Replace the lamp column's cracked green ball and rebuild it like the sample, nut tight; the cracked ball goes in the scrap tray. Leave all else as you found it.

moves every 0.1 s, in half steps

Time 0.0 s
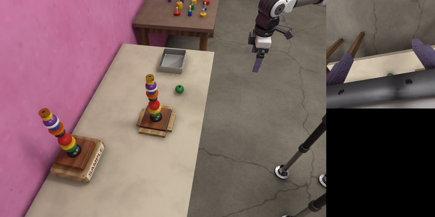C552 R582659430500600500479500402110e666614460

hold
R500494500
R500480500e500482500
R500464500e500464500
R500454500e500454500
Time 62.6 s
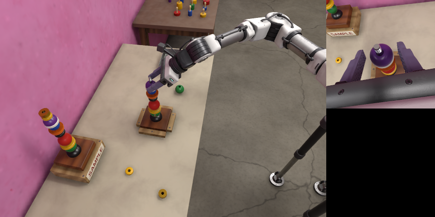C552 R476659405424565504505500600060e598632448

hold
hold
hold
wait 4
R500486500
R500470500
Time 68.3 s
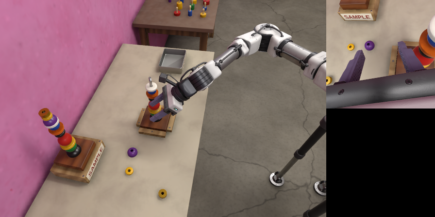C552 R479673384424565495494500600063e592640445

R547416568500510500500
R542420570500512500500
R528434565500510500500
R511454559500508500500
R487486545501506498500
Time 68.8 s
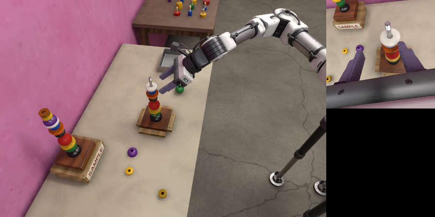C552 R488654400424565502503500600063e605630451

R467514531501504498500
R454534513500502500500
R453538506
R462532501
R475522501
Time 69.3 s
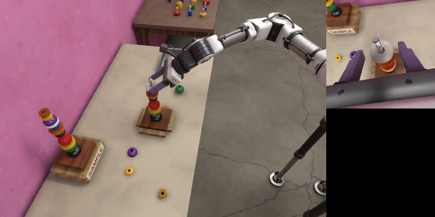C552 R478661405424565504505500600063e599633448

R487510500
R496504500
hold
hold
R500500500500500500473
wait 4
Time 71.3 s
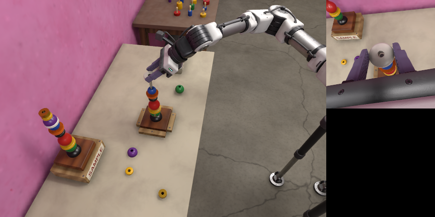C552 R476647405424565504505500600044e598625447

R497474483500498500500
R495490464500496500500
R492508436500494500500
R488522416500490500500
R487536404500488500500
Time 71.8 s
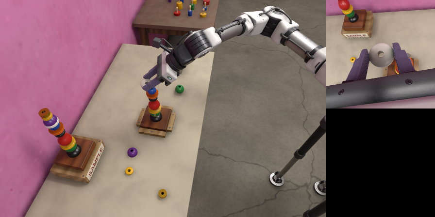C552 R474647391424565500499500600044e591624444

R488544403500488500500
R488552403500488500500e452520472
R488560407500488500500e454520471
R488564412499488502500e455530469
R490568417500488500500
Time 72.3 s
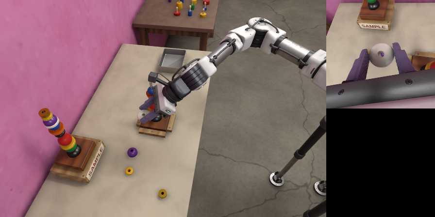C552 R470662366424565491489500599044e579630437

R491574420500486500500
R492582427500488500500
R492588434500488500500
R493592441500488500500
R493596450500486500500
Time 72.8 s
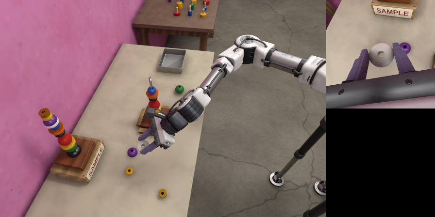C552 R468684348426565483477499597044e570642429

R496598458500488500500
R497598470500488500500
R498594477499488502500
R500586487499490502500
R501576489500492500500
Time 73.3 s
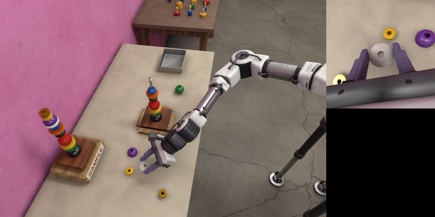C552 R468708342428565475467500595044e569656424

R500560496
R501546498
R500530500
R500520500
R499510502
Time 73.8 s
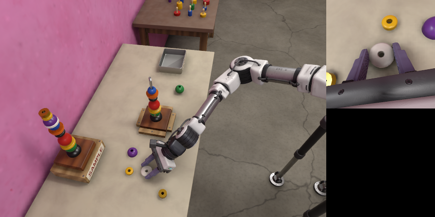C552 R468718341428565475466499594044e570662422

hold
hold
R500502500500500500514
R500500500500500500518
hold
hold
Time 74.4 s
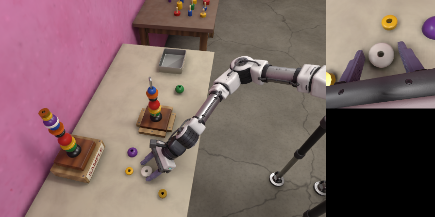C552 R468718341428565475466500594062e570662422

hold
hold
hold
R510484503
R519466507500500500490
R524450519500504500500
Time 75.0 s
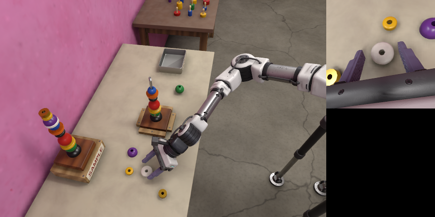C552 R470713342428565475466500594062e571661424

R526444528500506500500
R530434544498510499500
R530426562500514500500
R528424574501514498500
R526426578501514498500
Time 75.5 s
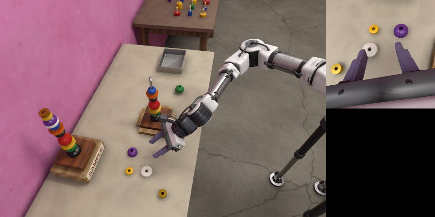C552 R478695357426565482477500597052e579651434

R523426580500514500500
R523428580500516500500
R521430584500516500500
R520430586500516500500
R519432588500514500500
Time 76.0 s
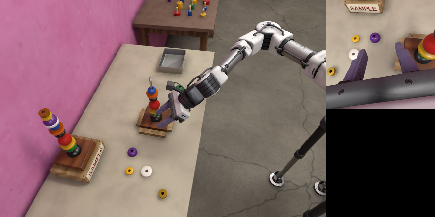C552 R484676378424565493490500600052e592639445

R517434588500514500500
R511436590500514500500
R508440589500514500500
R501454579500514500500
R492472565500512500500
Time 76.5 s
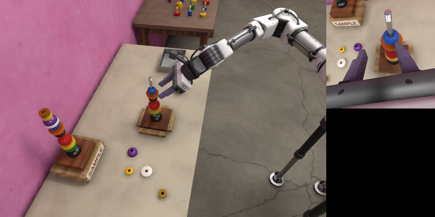C552 R486662400424565502503500600052e604630450

R480492541
R473510523500504500500
R467526508
R462532504
R466528501
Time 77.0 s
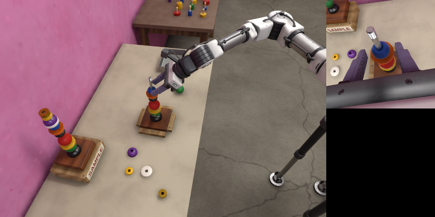C552 R478666405424565504505500600052e601632449

R475520501
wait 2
R500500500
hold
R500500500500500500473
hold
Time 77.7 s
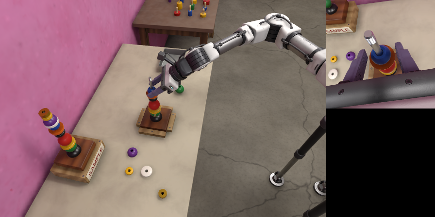C552 R476668405424565504505500600052e599633448

hold
hold
hold
hold
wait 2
R500484500
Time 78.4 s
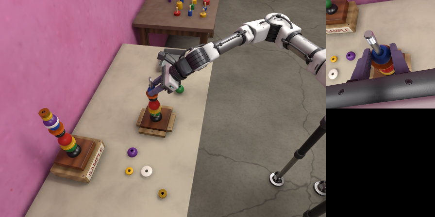C552 R476668405424565504505500600034e599633448

R498466499
R500444500
R501430498
R500420500
R500422500
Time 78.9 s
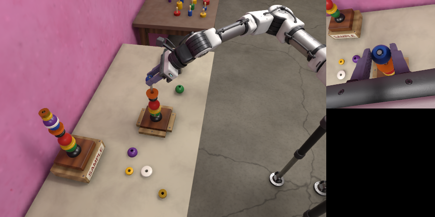C552 R476652405424565504505500600034e598625448

R500438500
R499458497
R495480482500498500500
R493498461500496500500
R489522437500494500500
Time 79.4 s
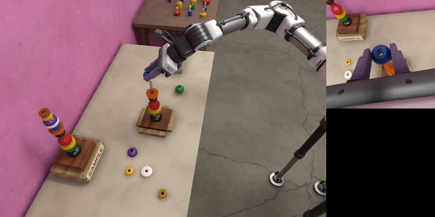C552 R475645400424565503504500600034e596620446

R486544420500492500500e460514482
R484564414500490500500e453520477
R484576414500490500500
R486588420500490500500
R489592428500488500500
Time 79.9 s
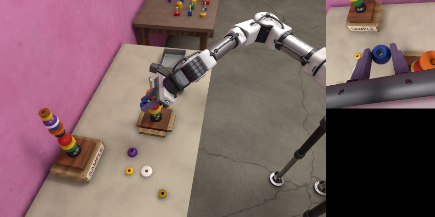C552 R471663378424565496495500600034e584627441

R491598437500488500500
R492602445500490500500
R493608454500490500500
R494610463500490500500
R496610471500490500500
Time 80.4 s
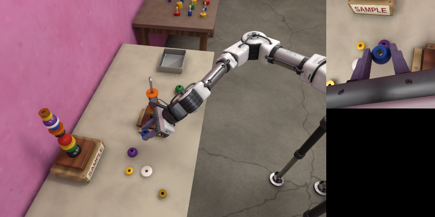C552 R469691366425565489485500599034e578643435

R497606479500490500500
R500598487500490500500
R500588491500492500500
R500572496
R501554498
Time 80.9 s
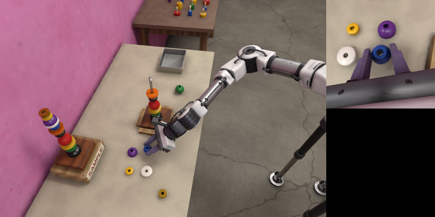C552 R469713362426565484479500598034e578657432

R500536500
R500522500
R500510500
hold
hold
R501502503500500500514
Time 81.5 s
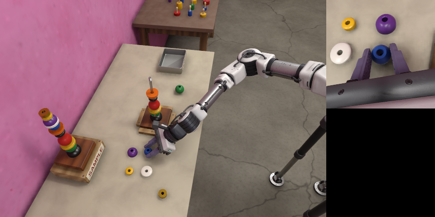C552 R469717362426565484479500598034e578660431

R501500503500500500518
hold
R500500500
hold
hold
hold
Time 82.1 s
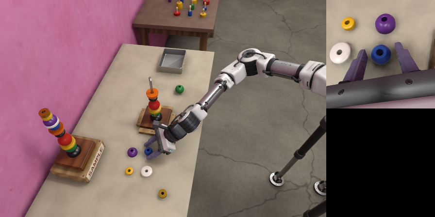C552 R469717363426565484479500598052e578660431

R508484502
R518466504
R527452509
R530446512500502500514
R529440523500504500500
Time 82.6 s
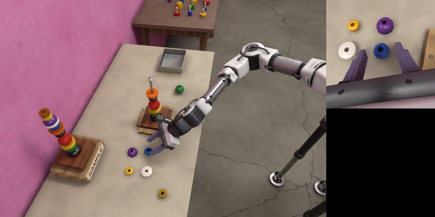C552 R474709364425565484479500598052e582656436

R527434536500508500500
R526428551500512500500
R526422560500512500500
R526420569500514500500
R525420572500514500500
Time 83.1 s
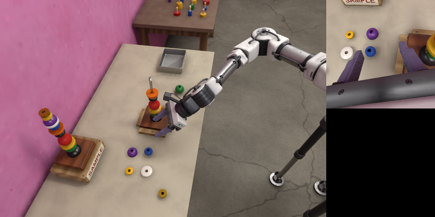C552 R481689378424565492489500599066e591644444

R522422573500514500500
R518424576501512498500
R514426576499512497500
R509432576500512500500
R501448565500512500500
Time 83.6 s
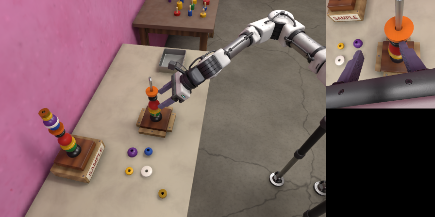C552 R485670397424565500501500600066e603630450

R493468550500508500500
R483492530500504500500
R476510517
R468524506
R465530503
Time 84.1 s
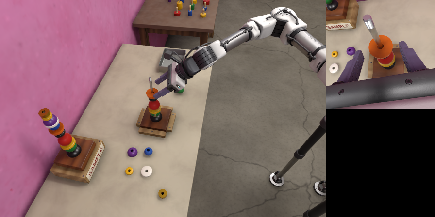C552 R481668405424565503505500600066e603629450

R469526500
R478520500500502500500
R487510500
R496504500
hold
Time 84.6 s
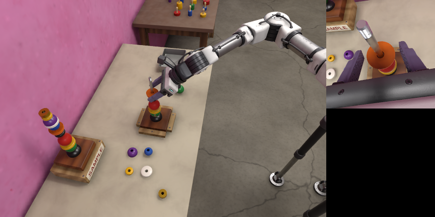C552 R476673405424565504505500600066e598632448

hold
R500500500500500500473
hold
hold
hold
hold
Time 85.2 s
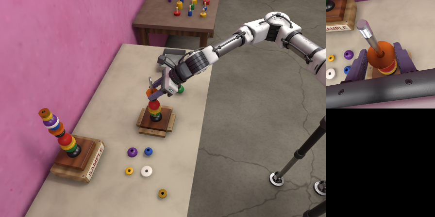C552 R476673405424565504505500600048e598632448

hold
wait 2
R500480500
R501456498
R500428500
R500412500
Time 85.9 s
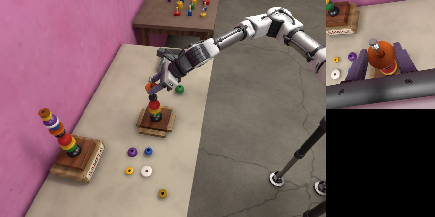C552 R476662405424565504505500600048e598628448

R500402500
R500404500
R498424499
R500448496
R503476481500496500500
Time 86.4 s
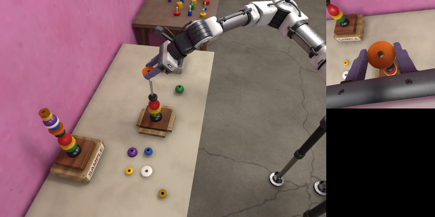C552 R476643404424565504505500600048e598617446

R506496461500494500500
R509522433502492501500e485502495
R511540414502490501500e476506490
R515554402500486500500e471520490
R516560401498486499500e466528488
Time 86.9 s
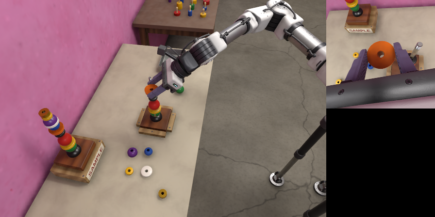C552 R478651385424565497496500600048e593618444

R515566402498484499500e461530483
R514570404500486500500
R514574409500486500500
R513576410500486500500
R512582417500484500500
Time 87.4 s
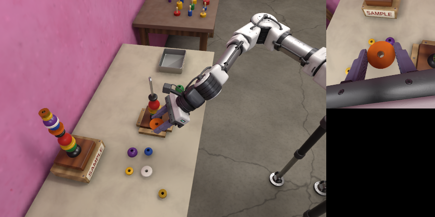C552 R482670360425565487483500599048e583628440

R512588421500484500500
R512594430500486500500
R511596436500486500500
R508600448498486499500
R507602459498486499500
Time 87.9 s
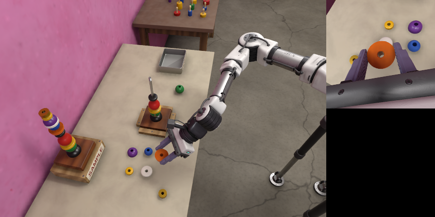C552 R484695344428565477470500595048e575643433

R505596471499488502500
R505586480499490502500
R503568490500494500500
R501552498
R500534500
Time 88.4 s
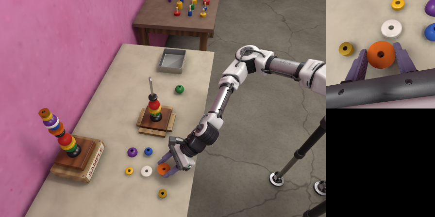C552 R485714340429565473464500593048e575656430

R499524502
R499510502
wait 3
R500502500500500500514
hold
R500500500
